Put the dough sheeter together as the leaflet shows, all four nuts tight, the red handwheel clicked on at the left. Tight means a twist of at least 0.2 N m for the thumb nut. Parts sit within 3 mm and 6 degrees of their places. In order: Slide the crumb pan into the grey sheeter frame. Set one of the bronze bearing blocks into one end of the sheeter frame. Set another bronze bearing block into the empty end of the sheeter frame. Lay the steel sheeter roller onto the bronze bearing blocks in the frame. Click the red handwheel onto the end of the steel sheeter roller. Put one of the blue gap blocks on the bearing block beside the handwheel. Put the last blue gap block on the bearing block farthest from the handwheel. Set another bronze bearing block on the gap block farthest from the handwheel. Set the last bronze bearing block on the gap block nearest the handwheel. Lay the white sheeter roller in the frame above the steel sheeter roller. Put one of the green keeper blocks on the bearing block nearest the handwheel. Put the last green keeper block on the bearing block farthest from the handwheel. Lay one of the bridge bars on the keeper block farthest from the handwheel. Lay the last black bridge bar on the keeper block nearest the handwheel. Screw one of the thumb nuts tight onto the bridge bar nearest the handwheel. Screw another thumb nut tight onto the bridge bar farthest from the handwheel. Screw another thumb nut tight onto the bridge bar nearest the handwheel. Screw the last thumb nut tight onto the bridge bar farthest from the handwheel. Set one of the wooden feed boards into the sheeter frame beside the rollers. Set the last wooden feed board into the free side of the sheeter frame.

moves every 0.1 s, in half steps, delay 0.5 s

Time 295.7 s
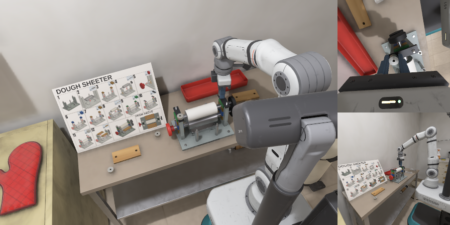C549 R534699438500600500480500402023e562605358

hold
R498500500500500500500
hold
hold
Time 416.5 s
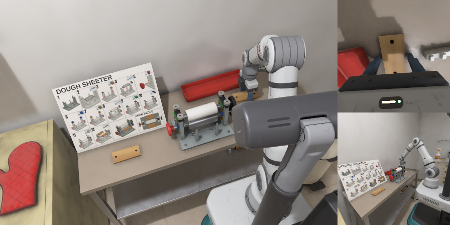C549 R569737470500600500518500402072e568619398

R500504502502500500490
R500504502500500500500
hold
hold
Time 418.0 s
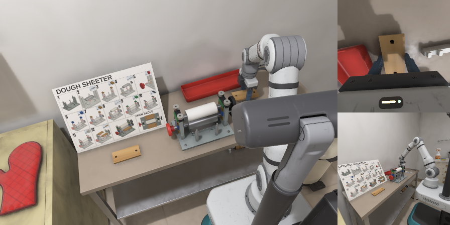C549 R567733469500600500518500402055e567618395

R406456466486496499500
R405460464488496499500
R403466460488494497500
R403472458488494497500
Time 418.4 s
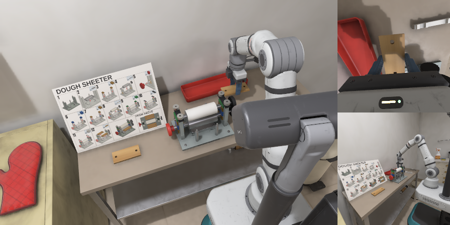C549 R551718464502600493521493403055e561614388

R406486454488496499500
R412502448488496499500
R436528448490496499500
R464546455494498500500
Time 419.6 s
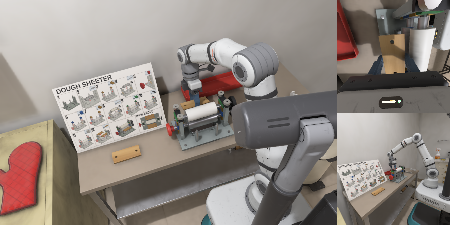C549 R506713440508596474529472408055e544615383

R506506499
R504508498
R502508500
R502510500
R500510498
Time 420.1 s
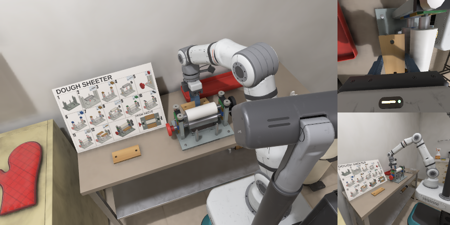C549 R506714439507596474529473408055e544615383

R500508498
R500510498
R500510498
R500500500500500500500
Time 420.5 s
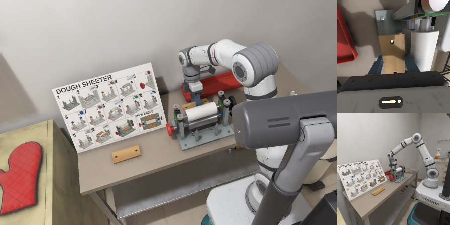C549 R507716440508596474528473408055e544615384

hold
hold
hold
hold
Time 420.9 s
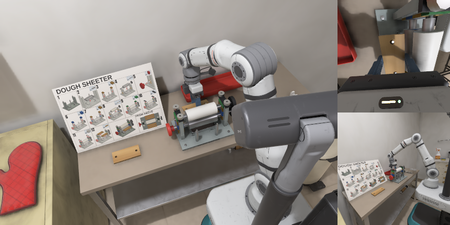C549 R507717439508596474528473408055e543615384

hold
R500498500498500500510
R500498498498500500505
hold
R500482504
R497458512
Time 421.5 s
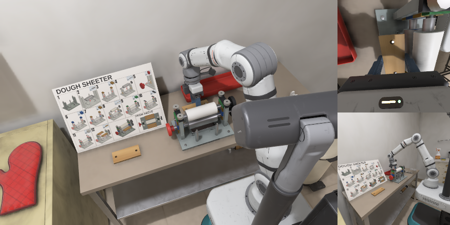C549 R507717439508596474528473408055e543615384

R485432509
R470416498
R448424480
R425444462500500500512
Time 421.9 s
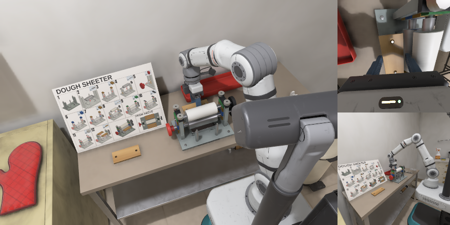C549 R507716440508596473528472408060e543615384

R410468450502500500500
R406484446506500500500
R406496444510500503500
R406504444514500505500
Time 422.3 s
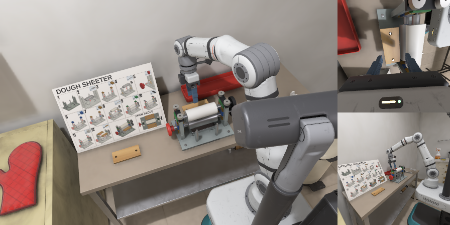C549 R503702440508596473528472408060e544614382

R406510444515500507500
R406516446515500507500
R408522446514500505500
R408528446514500505500
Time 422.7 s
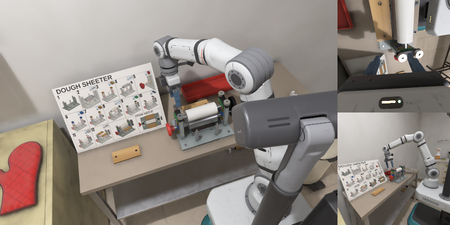C549 R483696429508597477528475407072e539614377

R410534446515500507500
R412540446515500507500
R416548449510500505500
R420554449506500502500
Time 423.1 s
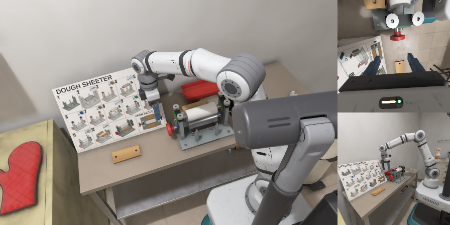C549 R463698417504599488529487405072e532614371

R430564454
R441574461
R460568475
R481552488
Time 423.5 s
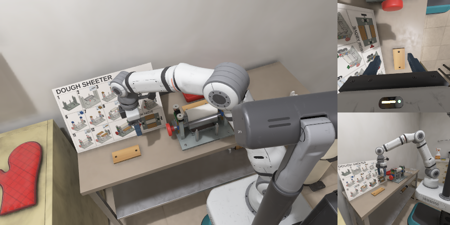C549 R441708404501600499530499405072e520618366

R496530496
R500512500
hold
hold
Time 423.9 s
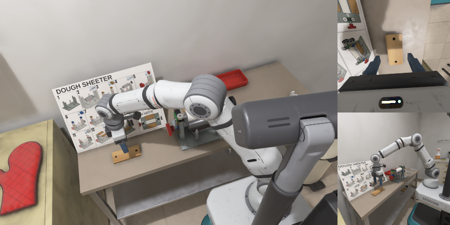C549 R429721396501600500530500404072e510624366

R502516500
R504532500
R504540502
R504538502
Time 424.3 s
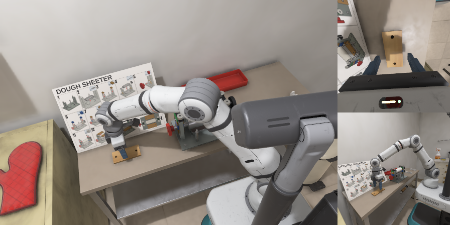C549 R428726395500600500530500404072e506627366

R502534500
R500524500
R500512500
hold
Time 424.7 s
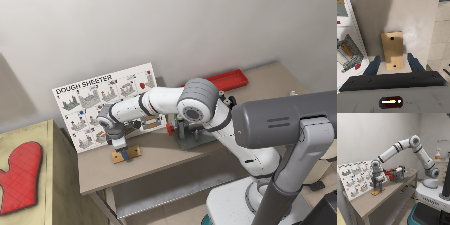C549 R428731395500600500530500404072e505628366

R500504500500500500460
R500504500500500500460
R500504500500500500460
R500502502500500500460
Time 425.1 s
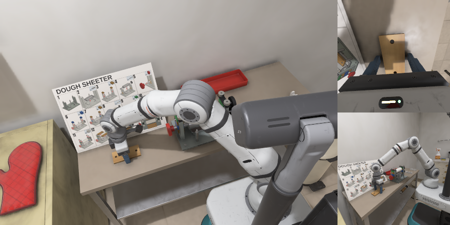C549 R429737396500600500530500404072e503630368

R500502500500500500460
R500502500500500500490
R500502500500500500490
R500502500500500500490
hold
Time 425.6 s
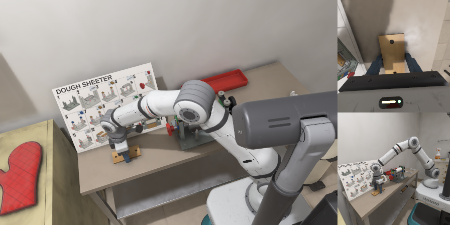C549 R429737396500600500530500404056e503630368

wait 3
R510482495
R525460492502500500500
R551442486504500502500
R578440484506500502500
R593442488508500503500
R597446492508500501500
R599452494508500501500
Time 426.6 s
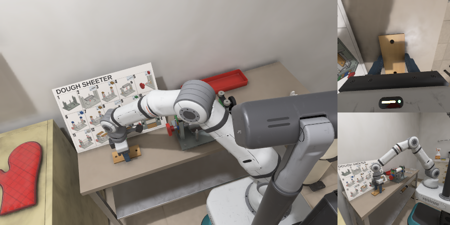C549 R430735395500600500530500405055e506627366

R601456496508500501500
R602458499508500501500
R602458501508500501500
R604460503508500501500
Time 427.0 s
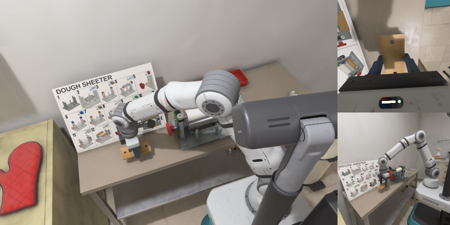C549 R444724393498600504530505405055e520617362

R606464505510500501500
R606468509510500503500
R607470511508502503500
R607476517508502501500
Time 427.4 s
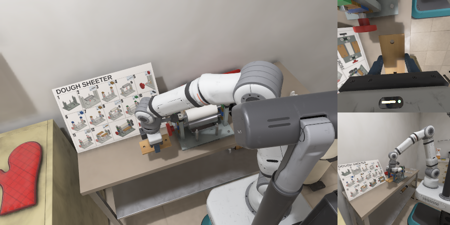C549 R466714392496599510530511405055e542607354

R606484525510500501500
R597498540510500501500
R582516553508500501500
R541536560506500499500
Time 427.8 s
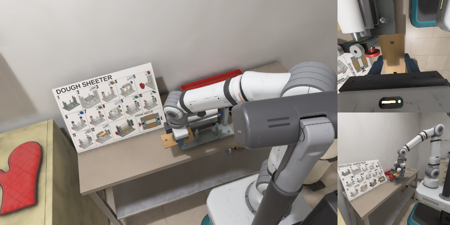C549 R489706393494598517530518406055e565604345

R503546556
R489542541
R492532523502500500500
R497516508
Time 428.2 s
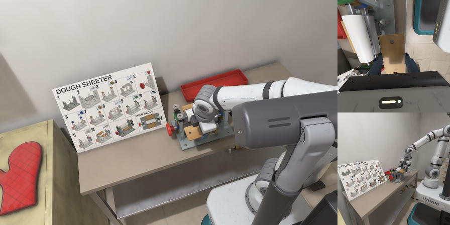C549 R512703398491597523529525407055e581606332

hold
hold
hold
R502500502
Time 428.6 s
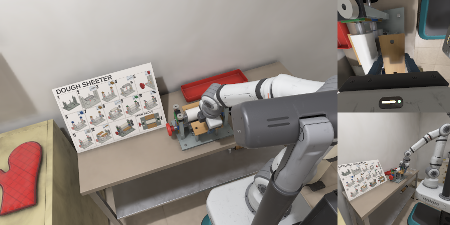C549 R516713409492596525529527408055e572604338

R506502502
R506506502
R504508502
R502510500
R500510500
